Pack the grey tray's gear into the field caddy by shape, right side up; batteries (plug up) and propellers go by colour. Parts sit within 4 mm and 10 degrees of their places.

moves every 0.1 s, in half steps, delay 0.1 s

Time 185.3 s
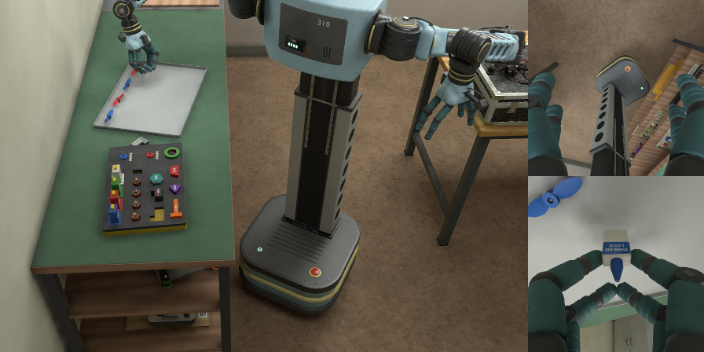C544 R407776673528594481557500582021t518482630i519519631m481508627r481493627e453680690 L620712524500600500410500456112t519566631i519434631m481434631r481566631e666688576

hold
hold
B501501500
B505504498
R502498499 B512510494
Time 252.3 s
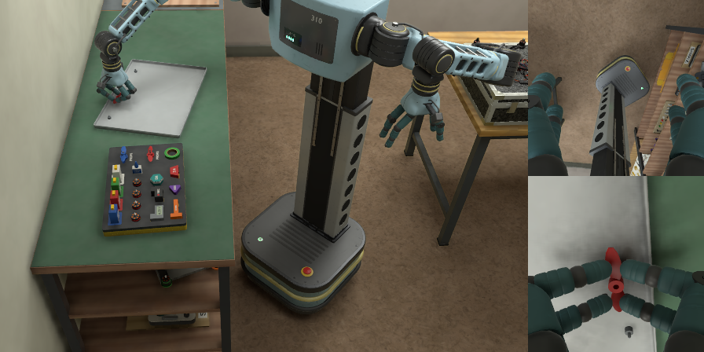C544 R384790645500600500405500533006t519489609i519511609m481511609r481489609e438695681 L597712512500600500402500479112t519566631i519434631m481434631r481566631e654688552

R515438470500496500500
R531432444500490500500
R548436408500484500500
R563446380499478498500e487490482
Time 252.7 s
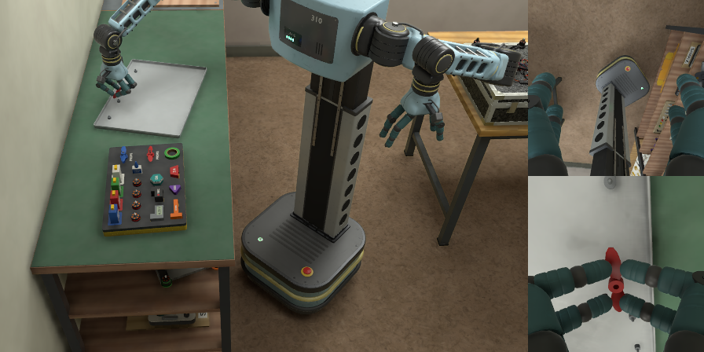C544 R386781640500600500405500530006t519489609i519511609m481511609r481489609e439693684 L597712513500600500402500479112t519566631i519434631m481434631r481566631e654688552

R571464360499474498500e479494459
R577480351499474498500e472496442
R579490347500472500500
R580496346500472500500
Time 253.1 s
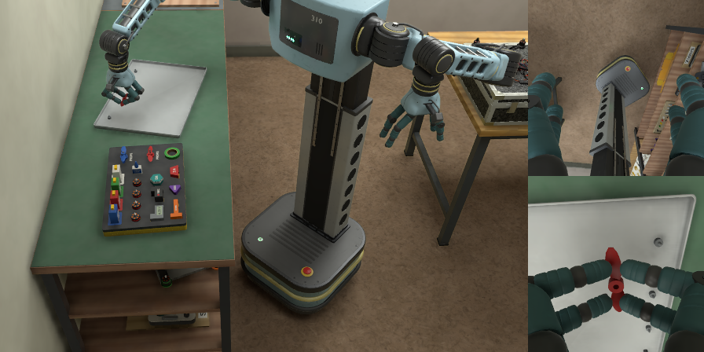C544 R395776622500600500402500520006t519489609i519511609m481511609r481489609e437692679 L597712512500600500402500479112t519566631i519434631m481434631r481566631e654688552

R582498345500472500500
R582498345499472498500
R580500346499472498500
R580500349499474498500
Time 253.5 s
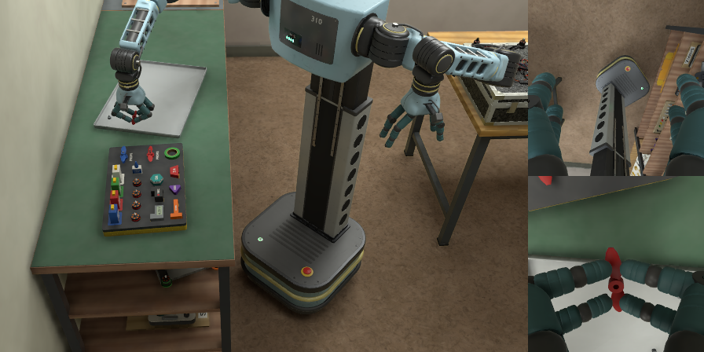C544 R409776596500600501400500503006t519489609i519511609m481511609r481489609e432693665 L597712512500600500402500479112t519566631i519434631m481434631r481566631e654689552

R573502361498476501500
R563504378498478501500
R547512411498484501500
R532518441497488500500
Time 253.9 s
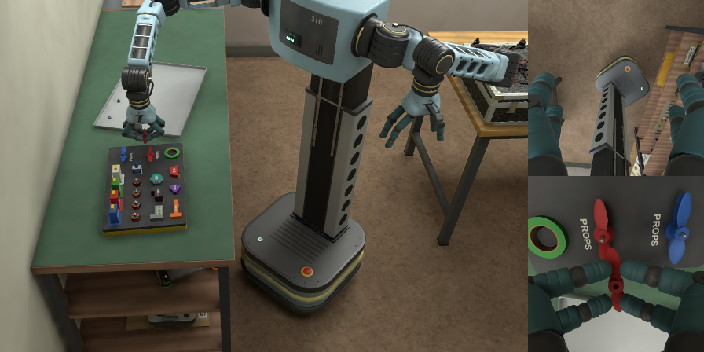C544 R419776575500600501400500491006t519489609i519511609m481511609r481489609e431695648 L597713512500600500402500479112t519566631i519434631m481434631r481566631e654689552

R518520470
R508518487
hold
hold
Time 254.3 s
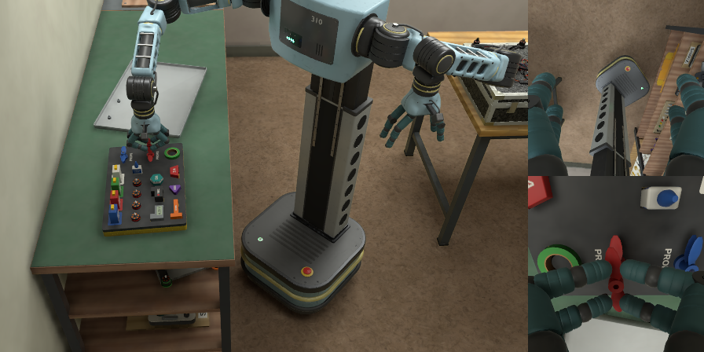C544 R423779569500600500401500487006t519489609i519511609m481511609r481489609e432697641 L597712512500600500402500479112t519566631i519434631m481434631r481566631e654689552

hold
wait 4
R501500504
hold
hold
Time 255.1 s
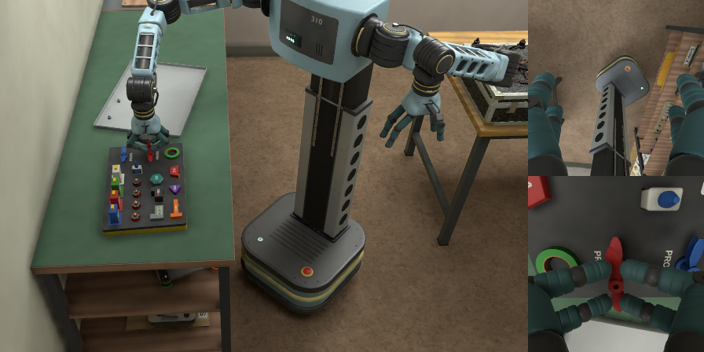C544 R423780569500600500401500487006t519489609i519511609m481511609r481489609e432697641 L597712512500600500402500479112t519566631i519434631m481434631r481566631e654689552

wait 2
R500500503500504500500
R501500502500508500500e500496497
R501502502498514501500e500494500
R500502500498518501500
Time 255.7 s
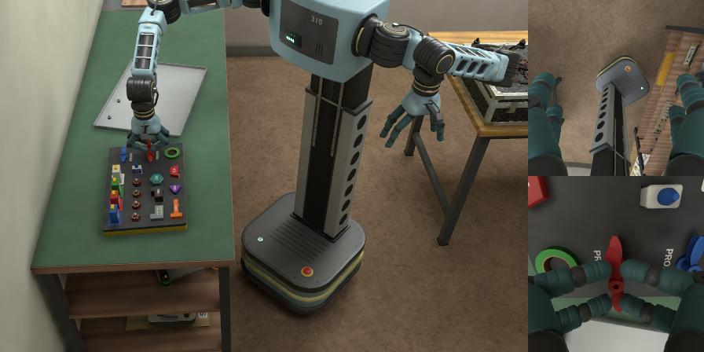C544 R423780570500600500401500489006t519489609i519511609m481511609r481489609e432697641 L597712512500600500402500479112t519566631i519434631m481434631r481566631e654689552

R501504502497518500500
R500506503
R500510503
R500512503
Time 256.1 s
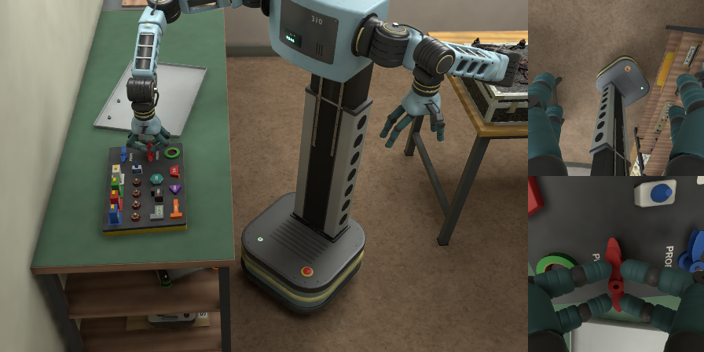C544 R423781570500600499400500497006t519489609i519511609m481511609r481489609e432697641 L597712512500600500402500479112t519566631i519434631m481434631r481566631e654688552

R501512502
R501512502
R501512502
R501512502
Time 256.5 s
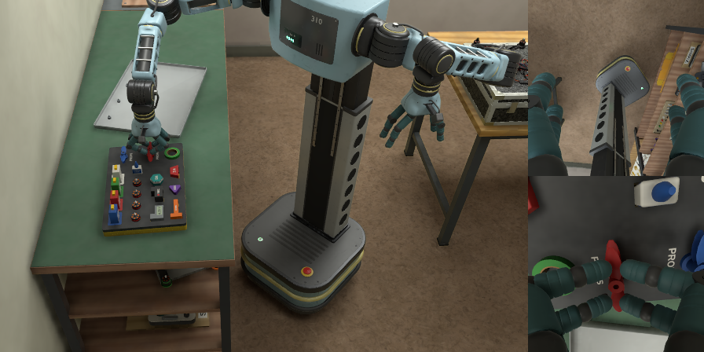C544 R423783570500600499400500498006t519489609i519511609m481511609r481489609e432698640 L597712512500600500402500479112t519566631i519434631m481434631r481566631e654688552

R501510502
hold
hold
hold
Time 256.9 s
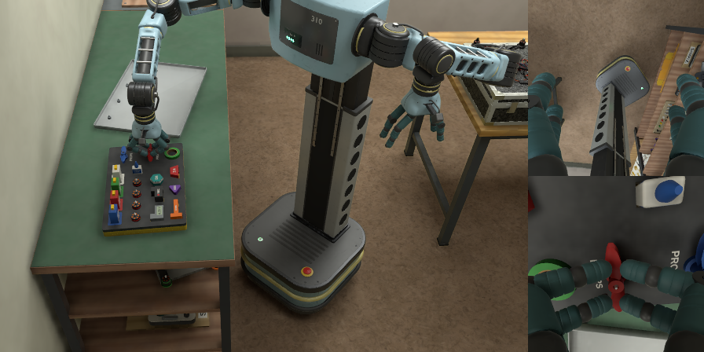C544 R423784569500600499400500498006t519489609i519511609m481511609r481489609e433699640 L597712512500600500402500479112t519566631i519434631m481434631r481566631e654688552

R500500503
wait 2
R501502502t500499500i500501500m500501500r500499500
R501502502t500492503i500508503m500508503r500492503
Rt500484505i500516505m500516505r500484505
Rt500483505i500517505m500518505r500483505
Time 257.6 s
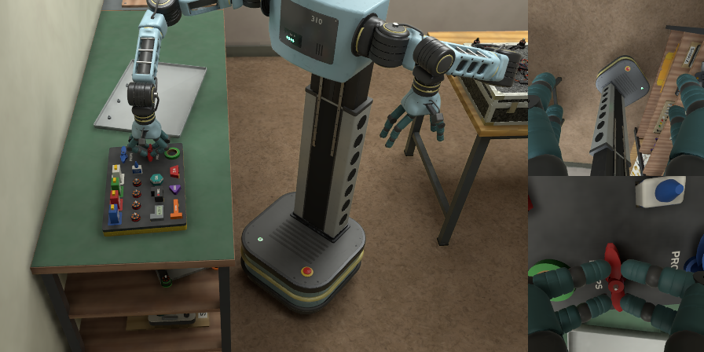C544 R422784570500600499400500498010t519487609i519513609m481513609r481487609e433699640 L597712512500600500402500479112t519566631i519434631m481434631r481566631e654688552

Ri500513503m500513503
R501496502
R501482502t500498500
R501460502
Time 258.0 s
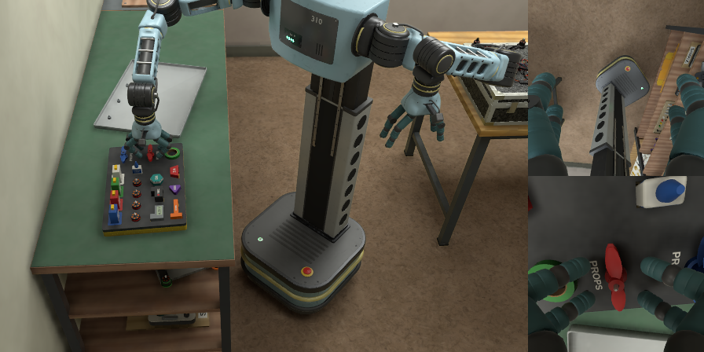C544 R423785569500600499400500498042t519471614i519529614m481529614r481471614e433699640 L597712512500600500402500479112t519566631i519434631m481434631r481566631e654688552

R502430503r500499500
R505404507
R514380517
R528366529
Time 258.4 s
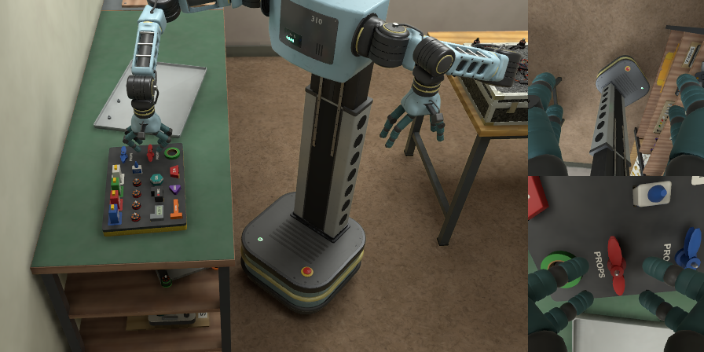C544 R423777570500600498400500498044t519470614i519530614m481530614r481470614e432695642 L597713512500600500402500479112t519566631i519434631m481434631r481566631e654688552

R548374552
R569394574
R581430585
R584460588e510482581
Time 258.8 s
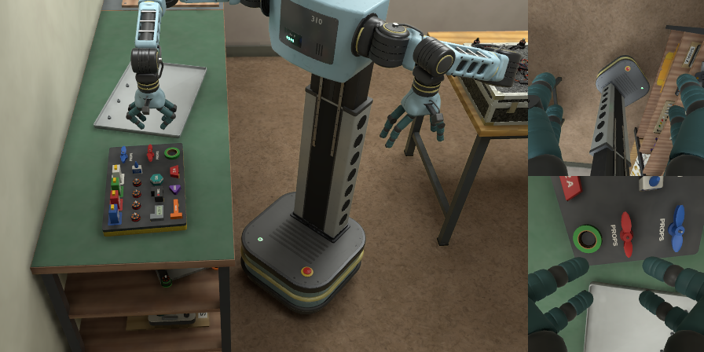C544 R428758575500600498400500498044t519470614i519530614m481530614r481470614e431688652 L597713512500600500402500479112t519566631i519434631m481434631r481566631e654688552

R573484576
R557494560
R536500538
R520500522
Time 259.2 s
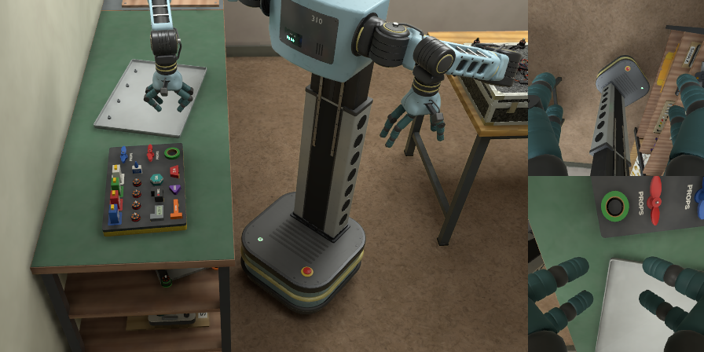C544 R439753587499600498400499498044t519470614i519530614m481530614r481470614e432686663 L597712512500600500402500479112t519566631i519434631m481434631r481566631e654688552

hold
hold
hold
hold
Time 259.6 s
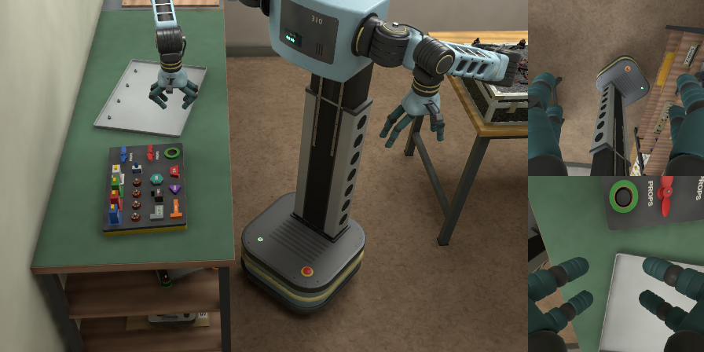C544 R442753589500600498400500498044t519470614i519530614m481530614r481470614e432687665 L597713512500600500402500479112t519566631i519434631m481434631r481566631e654688552

hold
hold
hold
hold
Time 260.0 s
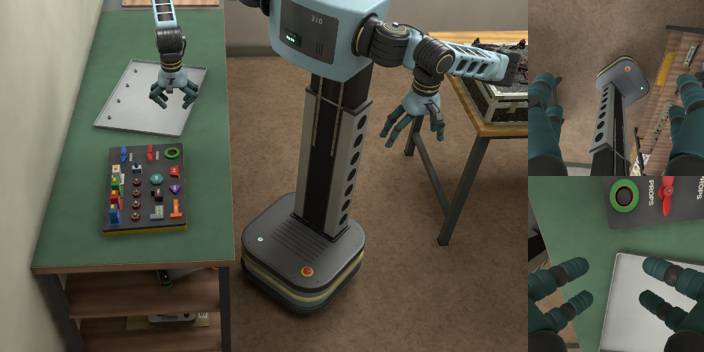C544 R442753590500600499400500498044t519470614i519530614m481530614r481470614e432687665 L597712512500600500402500479112t519566631i519434631m481434631r481566631e654688552

hold
hold
hold
hold
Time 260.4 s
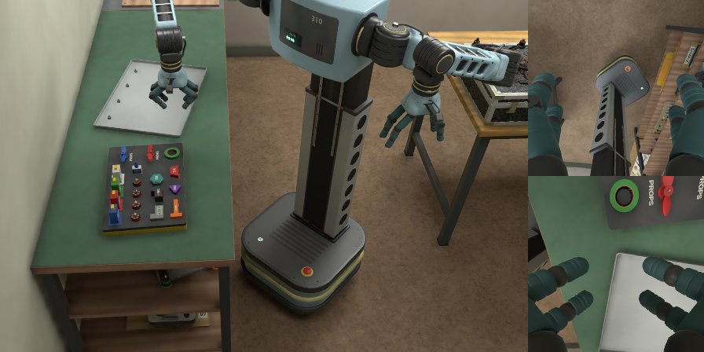C544 R442753590500600499400500498044t519470614i519530614m481530614r481470614e432687665 L597712512500600500402500479112t519566631i519434631m481434631r481566631e654688552

done
